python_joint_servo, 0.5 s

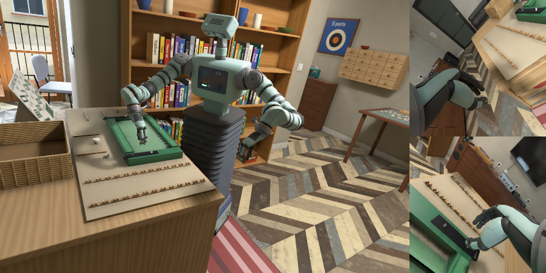R joints 63 19 -27 62 85 -85 -4, 618 -41 122, -1 2 -100, 50 87 1, 32, tips 13 17 104, 20 61 105, 6 61 105. L joints 27 62 -2 97 93 -87 21, 521 400 163, -1 0 -100, -94 34 1, 12, tips 12 -27 104, 20 -51 105, 6 -52 105. Torso joints 255. Base. Camera 1345 620 600, -82 -40 -40, -49 86 13
right.servo_j([1.103, 0.333, -0.469, 1.079, 1.476, -1.486, -0.066])
right.gripper.move(0.032)
right.move_thumb(0.013, 0.017, 0.104)
right.move_index(0.020, 0.061, 0.105)
right.move_middle(0.006, 0.061, 0.105)
left.servo_j([0.467, 1.079, -0.043, 1.694, 1.625, -1.520, 0.373])
left.gripper.move(0.012)
left.move_thumb(0.012, -0.027, 0.104)
left.move_index(0.020, -0.051, 0.105)
left.move_middle(0.006, -0.052, 0.105)
torso.move(0.255)
base.move(0.000, 0.000, 0.000)

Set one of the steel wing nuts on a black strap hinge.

right.servo_j([1.107, 0.328, -0.467, 1.064, 1.475, -1.478, -0.078])
left.servo_j([0.472, 1.075, -0.046, 1.684, 1.624, -1.520, 0.366])
left.move_thumb(0.013, -0.027, 0.104)
base.move(0.039, 0.065, -0.002)
